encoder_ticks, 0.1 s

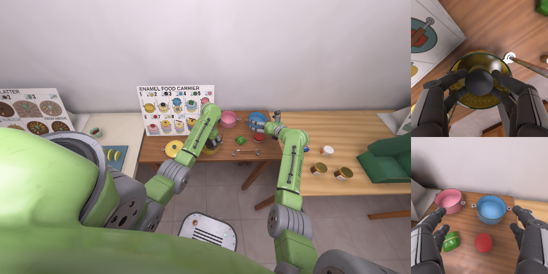R joints 2 -9 54 56 49 -64 68, 683 -110 150, 71 41 -57, 50 -87 0, 121, tips 18 -68 147, 18 68 147, -18 68 147, -18 -68 147. L joints -7 -1 48 55 44 -126 121, 529 143 48, 0 0 -100, -34 -94 0, 42, tips 19 29 146, 18 -29 147, -18 -30 147, -18 30 147. Torso joints 809. Base. Camera 101 22 783, 52 18 -84, 32 -95 0
2071,1941,2661,2686,2610,1320,2817,121,18,-68,147,18,68,147,-18,68,147,-18,-68,147,1969,2032,2592,2669,2551,618,3429,42,19,29,146,18,-29,147,-18,-30,147,-18,30,147,809,0,0,2048

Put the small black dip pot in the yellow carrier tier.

2071,1940,2662,2687,2610,1320,2817,121,18,-69,147,18,69,147,-18,69,147,-18,-69,147,1968,2029,2601,2669,2556,609,3435,45,19,30,146,18,-31,147,-18,-31,147,-18,30,147,809,0,0,2048
